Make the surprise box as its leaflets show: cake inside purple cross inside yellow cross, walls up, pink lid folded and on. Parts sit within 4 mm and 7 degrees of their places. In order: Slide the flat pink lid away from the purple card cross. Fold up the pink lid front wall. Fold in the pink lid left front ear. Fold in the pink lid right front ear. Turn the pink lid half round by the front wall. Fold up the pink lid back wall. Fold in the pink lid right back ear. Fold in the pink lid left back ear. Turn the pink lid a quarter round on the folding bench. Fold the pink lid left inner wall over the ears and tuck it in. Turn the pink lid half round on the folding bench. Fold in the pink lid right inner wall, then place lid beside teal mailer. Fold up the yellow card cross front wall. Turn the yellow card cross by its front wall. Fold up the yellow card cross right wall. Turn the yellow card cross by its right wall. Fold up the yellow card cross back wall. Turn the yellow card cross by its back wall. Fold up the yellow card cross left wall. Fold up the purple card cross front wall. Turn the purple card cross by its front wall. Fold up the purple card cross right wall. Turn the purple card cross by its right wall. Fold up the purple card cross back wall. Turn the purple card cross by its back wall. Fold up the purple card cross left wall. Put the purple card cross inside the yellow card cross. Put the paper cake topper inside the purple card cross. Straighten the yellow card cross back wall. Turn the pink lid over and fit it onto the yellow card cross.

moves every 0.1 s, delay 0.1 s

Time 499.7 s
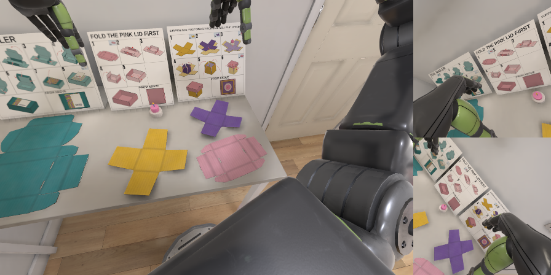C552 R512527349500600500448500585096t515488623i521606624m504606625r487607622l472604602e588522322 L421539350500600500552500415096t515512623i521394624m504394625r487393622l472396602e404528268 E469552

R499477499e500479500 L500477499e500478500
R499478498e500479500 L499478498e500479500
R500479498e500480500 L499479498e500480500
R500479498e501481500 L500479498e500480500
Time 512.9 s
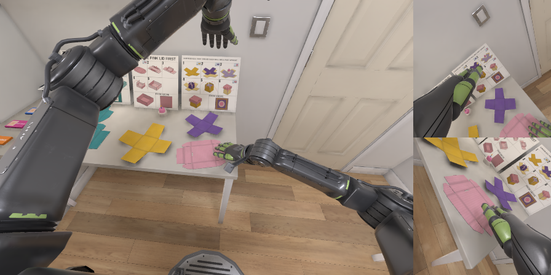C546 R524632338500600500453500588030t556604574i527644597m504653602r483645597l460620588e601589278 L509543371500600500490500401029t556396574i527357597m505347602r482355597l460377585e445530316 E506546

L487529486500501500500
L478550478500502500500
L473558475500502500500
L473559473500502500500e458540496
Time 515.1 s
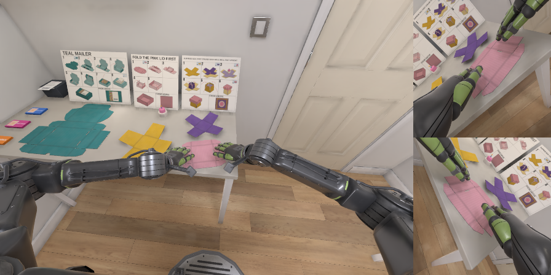C546 R524632339500600500453500588030t556604574i527644597m504653602r483645597l460620588e601590278 L472634333500600500479500402029t556396574i527357597m505347602r482355597l460377585e391579291 E506546

hold
hold
R500518502 L500513499
R499534504 L500527500
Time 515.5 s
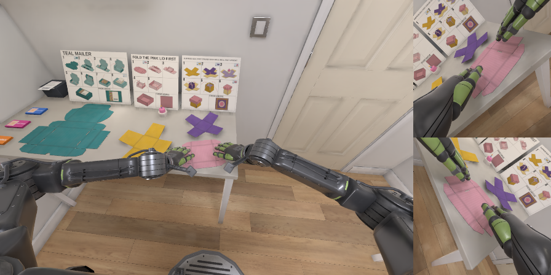C546 R524632339500600500453500588030t556604574i527644597m504653602r483645597l460620588e601590278 L472634333500600500479501402029t556396574i527357597m505347602r482355597l460377585e391579291 E506546

R499533502 L501528500
R499520498500501501500 L500519499500501500500
R497509486500505501500 L497509494500505500500
R495504473500509500500 L493503490500509500500m500501501
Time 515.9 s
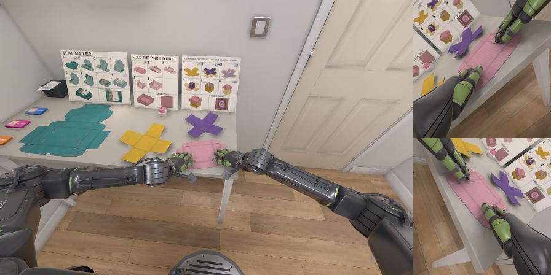C546 R523644340499600501455499589031t556604574i527644597m504657598r482645597l460620588e599595276 L472644333500600501478501403030t556396574i527357597m504345600r482355597l460377585e393584290 E506546

R494502468499511499500m501496505r500501500 L492501488499511500500
R493501467498512499500m501495506r500500501 L492500488499512500500
R493501467498512499500m501495506r500499502e493512493 L492500489499512500500m501504504
R493501469498511499500m501494507r500499501 L494500490499511500500m501505505
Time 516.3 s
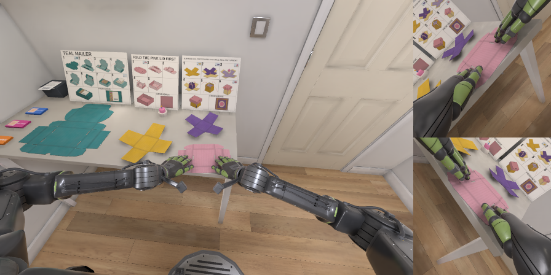C546 R520644327499600501470498595032t556604574i527644596m504657598r482646596l460620588e598601271 L469644329501600501462501408031t556396574i527357597m504344598r483355597l460377585e387581285 E506546

R496501480498507500500m501494508 L497500493499507501500m501505506
Rm501493508r500499501 Lm501504505
hold
R501501498498500499500m501491509 Lm501505506
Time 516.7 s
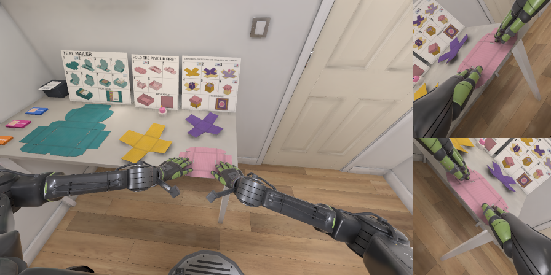C546 R519644321499600502478498598031t556604574i527644596m505656599r483645597l460620588e597605269 L468644327500600501454501411030t556396574i527357597m504345599r483355597l460377585e384579283 E506546

hold
Rm500492509 Lm501506507
R501500497 L500499499
R501492497 L500491499e499492504
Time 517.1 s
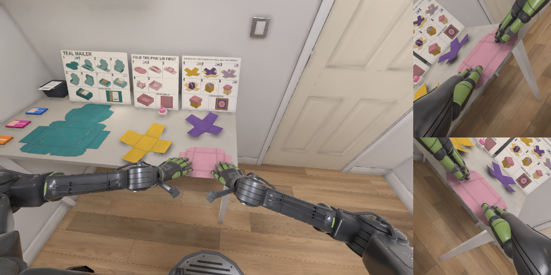C546 R519644321500600502478498598031t556604574i527644597m505655599r483645598l460621588e596605269 L468644327501600502454502411030t556396574i527357597m504345600r483355597l460377585e384579283 E506546

R501480497m500491510 L500480498m501506507
R501466498 L500465499
R501458499m499502498 L500457499m500498497
R501470499m499506494l500502497 L500470499m500496495
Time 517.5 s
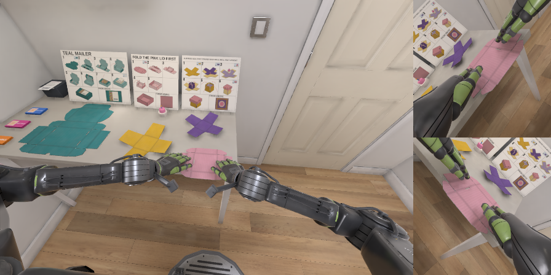C546 R519634320500600500478500598026t556604574i527644597m505647609r483645598l460621588e596602272 L467634327500600500454500411027t556396574i527357597m505351607r483355597l460377585e383574284 E506546

Rm500506494 L501489499
Rm500503496
Lm499499499
hold
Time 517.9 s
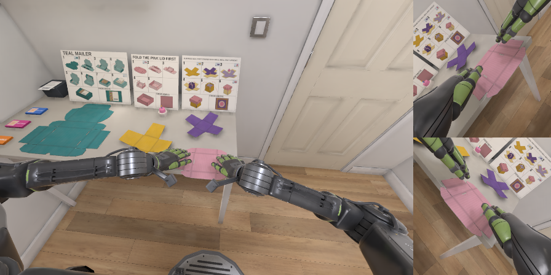C546 R519629320500600500478500598029t556604574i527644597m504653603r483645598l461620588e596600275 L467629327500600500454500411029t556396574i527357597m505347602r483355597l460377585e382571284 E506546

hold
hold
R501499499
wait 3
Lt503502501i499501502
Lt518519511i499509510m501506506r500509508l500502502
Lt521547530i498522520m502520516r502545523l501517513
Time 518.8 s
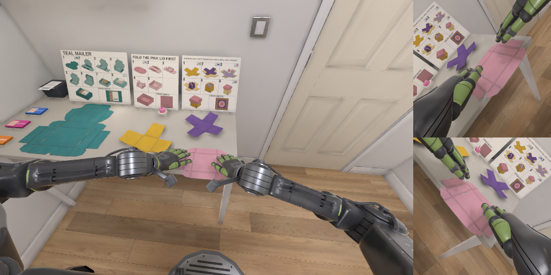C546 R519629320500600500478500598030t556604574i527644597m504653602r483645598l461620588e596600275 L467629327500600500454500411030t556396574i527357597m504347602r483355597l460377585e382571284 E506546

Lt500575543i498532523m502533519r505589506l510559515
Lt457590540i498523515m501536515r507590467l518579485
Lt446572522i499515508m501524509r506557450l515561463
Lt455543504i499508503m500514503l512524461
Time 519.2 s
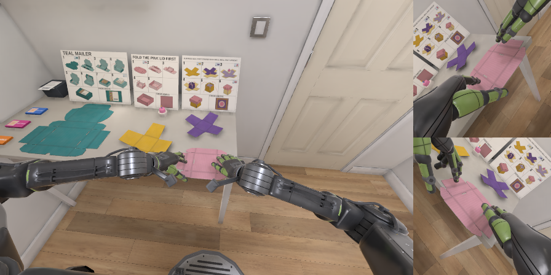C546 R519629320500600500478500598030t556604574i527644597m504653602r483645598l461620588e596600275 L467629327500600500454500411070t563468619i525386621m506379622r487443606l467437600e382571284 E506546

Lt480520497
Lt491508498r500500494
Lt495503499m500501500l501500498
hold
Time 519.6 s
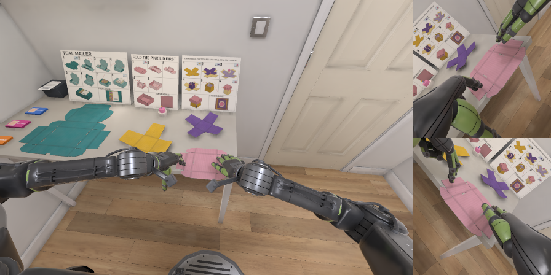C546 R519629320500600500478500598030t556604574i527644597m504653602r483645598l461620588e596600275 L467629327500600500454500411096t519512623i524394624m506393625r490460569l478461561e382571284 E506546

Rt503498501i499498502m500499501 Ll500500499
Rt518481512i496490511m499482515r500491508l500501499
Rt521452530i492482517m499428521r502454523l502481513
Rt500424544i491473520m501398489r505411505l511440512
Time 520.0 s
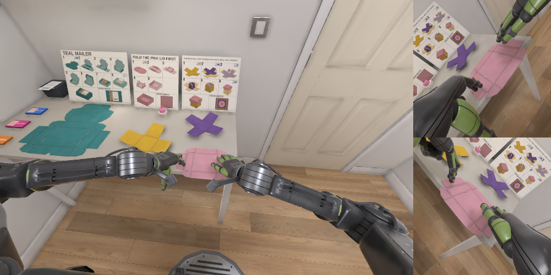C546 R519629320500600500478500598030t561600576i526641600m504649606r483643600l461620588e596600275 L467629327500600500454500411096t515512623i524394624m506394625r490460567l479461560e382571284 E506546

Rt457410539i493474516m503416460r507411466l517422483
Rt445429521i496480510m503462456r506444450l513443460
Rt458459505i498489505l510479461
Rt479481497m500498493l505498482
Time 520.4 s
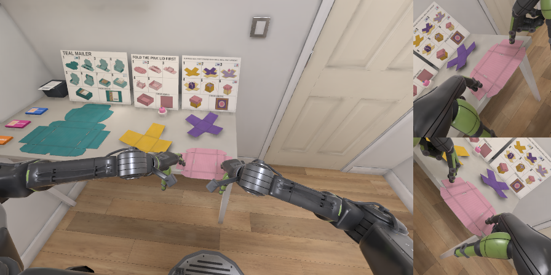C546 R519629320500600500478500598056t539507626i516611622m506545584r490543582l475541579e596600275 L467629327500600500454500411096t515512623i524394624m506394625r490460566l478461560e382571284 E506546

Rt494492498m500499495r500500494
Rt494496498m500500496l501500497
R498502498506500501500t496514501i500489502r500500497 L505499503500506500500t500488501i500517501m500513500
R492506495516501503500t496516501i500489502l500500499e502510486 L512499509499516501500
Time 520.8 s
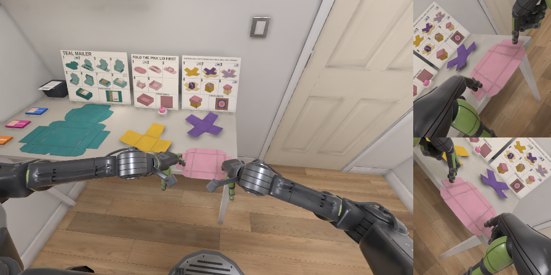C546 R519629320500600500478500598072t519488623i515606624m506543575r490540568l479539561e596600275 L467629327500600500454500411096t515512623i524394624m506394625r490460566l478461560e382571284 E506546

R488510492522501505500t499515501i500487501e501517478 L516499513499523502500t500487501i500514501m500512500
R486511492524501506500t500512500i500489500e499520474 L518498516500526501500t500490500i500513500m500512500
R486511493525501506500t500513500i500490500e497521472 L518498516500526501500t500490500i500513500m500512500
R486511494526502505500t500512500i500489500e494521472 L518498516500526501500t500489500i500512500m500512500
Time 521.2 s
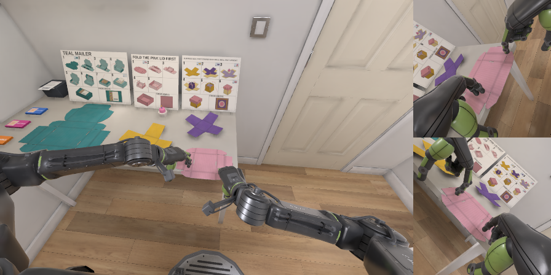C546 R514633319494596528480472594046t515506625i515590626m506544574r490540566l479539560e596607266 L473629332498600499430498429071t515497625i524413625m506409625r490460566l478461560e386569290 E506546

R486512494525502505500t500504500i500489500e491520474 L519499516499526502500t500489500i500512500m500512500
R486511495525501505500t500502500i500495500e489517477 L519499517499525502500t500489500i500512500m500512500
R486511497526501505500t500502500i500495500e486516481 L519498517500525501500t500490500i500512500m500512500
R486511497526501505500e482515486 L519498516500526501500t500490500i500505500m500512500
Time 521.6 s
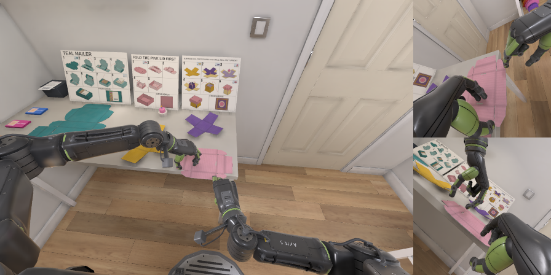C546 R507638318489579561485438577030t515516625i515577626m506544574r490540566l479539560e592615255 L481629340495600499408495461041t515484625i524430625m506425625r490460566l478461560e394567299 E506546

R486511497525501505500i500495499e479514492 L519499515500526502500t500490500i500505500m500510500
R485510498525501505500t500511498i501487498m500500498r500500498l500500498e474513497 L520498516500526502500t500489500m500505500
R488516498520501504500t500501500i500501500m499500500r500500499l500501500e474511500 L520498516500526501500t500495500m500503500
R494527498510500503500m500500501l500500501 L521498517500526501500m501500500
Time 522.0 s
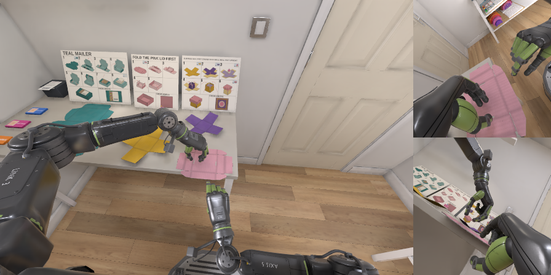C546 R501643318486550585491414549023t515520624i515571625m506544574r490540566l479539559e583621251 L489629347492600501400492498019t515472625i524438625m506438625r490460566l478461560e408568308 E506546

R499527499i499507501m500500501r500500501l500500501 L516499512500520501500t500495498i500504499m500504499r500500499l500500499
R501513500500500500500 L508499505500510501500t500498500i500501500m500501500l501500500
hold
R500499499 Li500498501
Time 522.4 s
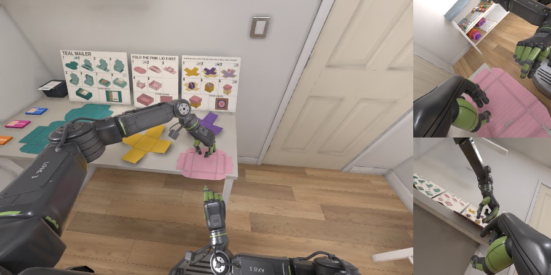C546 R499652318484542589493409541026t515519625i515575626m506544574r490540566l479539560e577624250 L496628352492600502404491526011t515467624i524441625m506440625r490460566l479461559e421569313 E506546

L500499499i500499500m500499500
L500505499
L500517498
R501497507 L500523498
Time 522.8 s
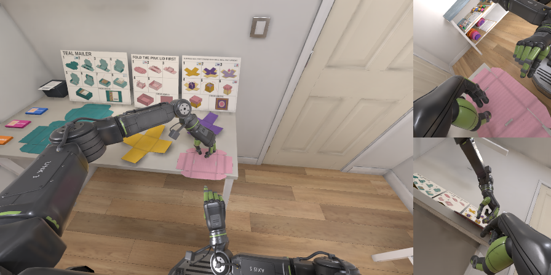C546 R499652318485542589493409542026t515519625i515575626m506544574r490540566l479539560e577624251 L496629353492600502404491526013t515468625i524439625m506439625r490460566l479461560e421569313 E506546

R502494521 L500521498
R502489523499500500500 L500514499
R501485512496500499500
R501483503491500498500 L498507500i500497501
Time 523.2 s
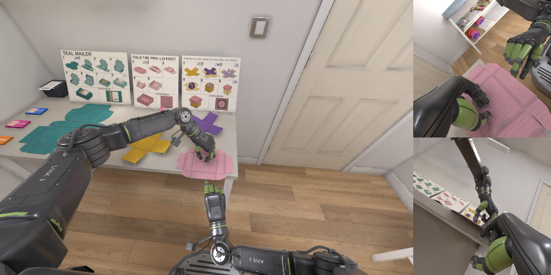C546 R500650325485543589493410542026t515519625i515575626m506544574r490540566l479539560e577623254 L496637352492600502404492526012t515468625i523441624m506440625r490460566l479461560e422574313 E506546

R502482502487501498500
R501482503485501498500e511494504 Li501496502
R501483505483500497500i500504500 Li501495503m500497502
R501484508482500497500 Li501494503
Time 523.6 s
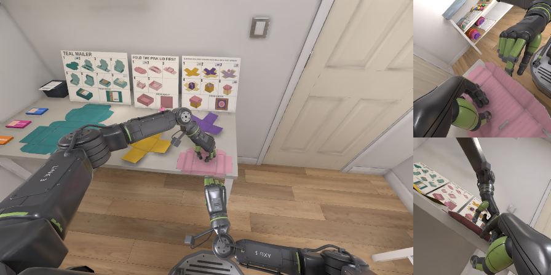C546 R500643326487558580491419558024t515519625i515572625m506544574r490540566l479539560e582621255 L496637353493600502404492526011t515468625i523442624m506440624r490460566l479461560e422574313 E506546

R501487509482500497500i500505500 Li501493502m501497502
R501489511481499497500i499505500 Li501492502
R501492512481499496500i499505500 Li501492502
R500494512483500496500i499506500 Li501491502
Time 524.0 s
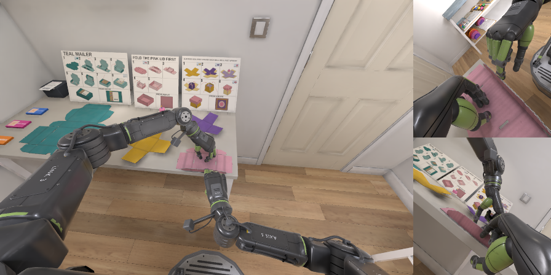C546 R501638329489578561488438577025t515519625i516573625m506544574r490540566l479539560e583618260 L496637353493600502404492526012t515468625i523442625m506440625r490460566l479461560e422574313 E506546

R500497511485500497500e495491521 L498507499
R501500510487500498500i499507501e497491519 Li501490502m500497501
R501502508490500498500
R501503506493500499500i499507501
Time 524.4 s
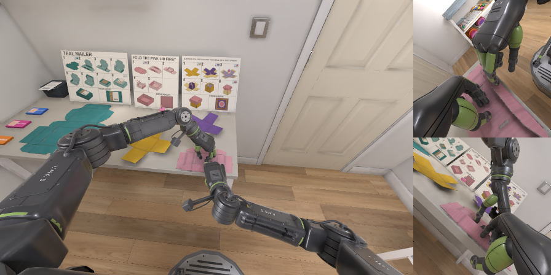C546 R501637333493590542485457589025t515519625i515574625m506544574r490540566l479539560e582614268 L496637353493600503404492526012t515468625i523441625m507439625r490460566l479461560e422574313 E506546

R501503505494500499500 Li501490503m500497502
hold
Li502490503
R501503498498501500500i500508501 Li502489503
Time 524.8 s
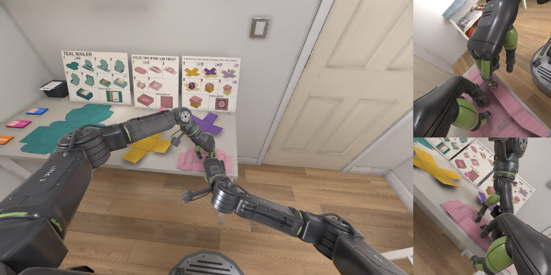C546 R501637334494593535484465592025t515519625i515573625m506544574r490540566l479539560e581613271 L496636353492600503404492526013t515468625i523441625m506439625r490460566l479461560e422574313 E506546

R501498491i500509501 Li502489502
R500499483
R499505477 Li502488502m500498501
R487508481500503500500t500506500i500490500
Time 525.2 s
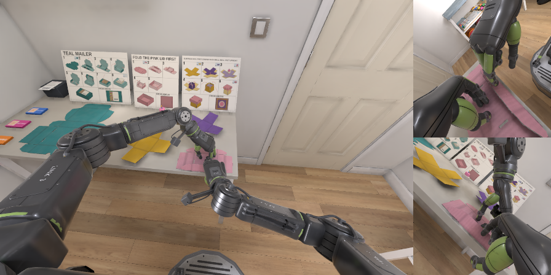C546 R501636330494594534484466593029t515519625i515581626m506544574r490540566l479539560e581614270 L496636353493600502404492526013t515468625i523440625m506438625r490460566l479461560e422574313 E506546

R466504494499507500500i500490500e458510506 Lm500498502
R451500504498509499500t500502500e438506514 Li502488503
R447498508498510499500t500507499i501495499r500501499e432502512 Lm500498502
R459499505498508500500t500499500r500501500e447500507 Li502488503
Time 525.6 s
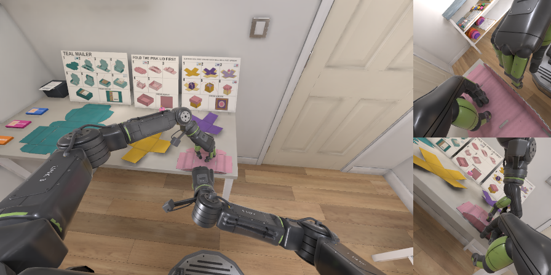C546 R488638326497595532492467594020t515524625i515573626m506544574r490540566l479539560e565618270 L496637353492600503404492526013t515468625i524440625m506439625r490460566l479461560e422574313 E506546

R481499501499504500500t500506499i501491498m500500499r500500499l500500499 Li502488503
Rt501510497i501486497m500500497r500500497l501500497
Rt501515496i502484496m500500497
Rt500496501i499505501m500500502r500500501l500500501 Lm500499501
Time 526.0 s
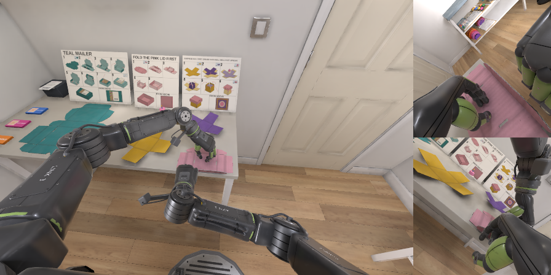C546 R478638327500595531499469595009t515529623i516563624m506544573r490540565l479539559e552618272 L497636353493600503404492526014t515468625i524439626m506438626r490460566l479461560e423574313 E506546

Rm500500502l500500502 Lm500499501
Ri498512503m500500502 Li502487502
R501500501m500500501l500500501
R501500501
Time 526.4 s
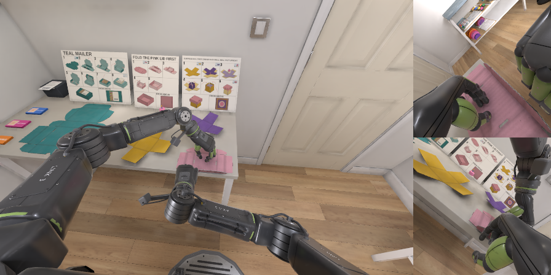C546 R478638327500595531499469595014t515527624i515567625m506543574r490540565l479539559e552618272 L496636353493600503404492526014t515468625i524439625m507438626r490460566l479461560e423574313 E506546

hold
hold
hold
R498497508e499493510 Lm499500501
R497494516e499486519
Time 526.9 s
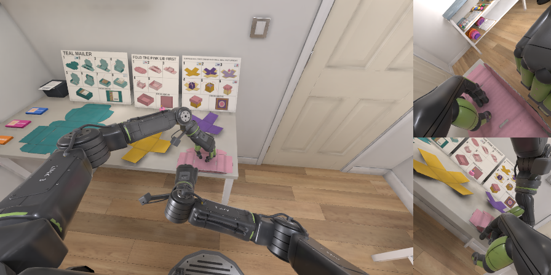C546 R478638328500595531499469595016t515525624i515569626m506543574r490540566l479539560e552618272 L496636353493600503404492526014t515468625i524439625m506438626r490460566l479461560e423574313 E506546

R501493518e503483522
R507494517e508484519
R513495513e512490512 Li502489503m500499500
R516495509e514495506
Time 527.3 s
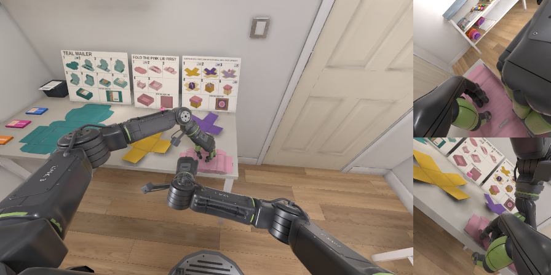C546 R479636336500595531499469595016t515525624i515569625m506543574r490540566l479539560e553611280 L496637353493600502404492526014t515468625i524438625m506439626r490460566l479461560e423574313 E506546

R517497504 Lm501499500
R517498501t500505500i500495500
R516500498
R514501497t500505500i500494500 Li502489502m500501500
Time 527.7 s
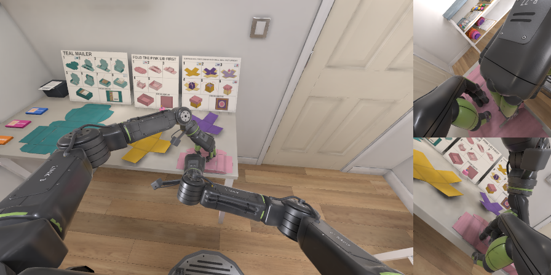C546 R485635337500595531499469595013t515527624i515567626m506543574r490540566l479539560e559610281 L496636353493600502404492526014t515468625i524439626m507438626r490460566l479461560e423574313 E506546

R508501498t500502499i500497499m500500499 L499508498
R503500499t500506498i501493498m500500498r500500498l500500498
R501499499t501511496i502489496m500500497r500500497l501500497
Rt500509497i501492497m500500497
